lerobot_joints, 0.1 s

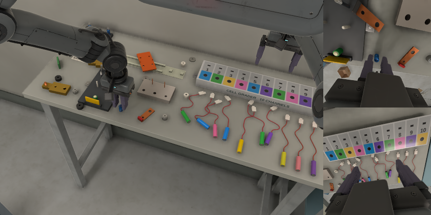R joints -9 2 -15 102 -4 -93 19, 367 -154 185, 0 0 -100, 0 -100 0, 94. L joints -30 37 -24 96 -26 -49 60, 150 297 38, 0 0 -100, -1 -100 0, 23. Torso joints 750. Base. Camera -435 -39 819, 61 20 -77, 33 -94 2
{"right_j1.pos": -8.8, "right_j2.pos": 2.1, "right_j3.pos": -14.5, "right_j4.pos": 102.5, "right_j5.pos": -4.0, "right_j6.pos": -93.4, "right_j7.pos": 18.6, "right_grip.pos": 100, "left_j1.pos": -29.6, "left_j2.pos": 36.9, "left_j3.pos": -23.6, "left_j4.pos": 96.0, "left_j5.pos": -25.5, "left_j6.pos": -49.4, "left_j7.pos": 59.7, "left_grip.pos": 25, "t1.pos": 750.1, "forward.pos": 0.0, "left.pos": 0.0, "turn_left.pos": 0.0}

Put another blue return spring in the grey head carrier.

{"right_j1.pos": -8.8, "right_j2.pos": 2.1, "right_j3.pos": -14.5, "right_j4.pos": 102.5, "right_j5.pos": -4.0, "right_j6.pos": -93.4, "right_j7.pos": 18.6, "right_grip.pos": 100, "left_j1.pos": -28.5, "left_j2.pos": 36.2, "left_j3.pos": -24.7, "left_j4.pos": 93.6, "left_j5.pos": -24.0, "left_j6.pos": -48.4, "left_j7.pos": 58.3, "left_grip.pos": 25, "t1.pos": 750.3, "forward.pos": 0.0, "left.pos": 0.2, "turn_left.pos": 0.0}
